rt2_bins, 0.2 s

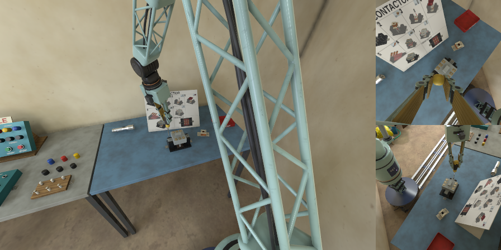R 747 67 246, 16 -21 -96, -85 -53 -2, 31. Base. Head -20 38. Camera 61 180 725, 74 -27 -61, -34 -94 0

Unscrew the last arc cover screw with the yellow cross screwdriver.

0 129 128 128 129 128 66 255 128 128 128 128 128
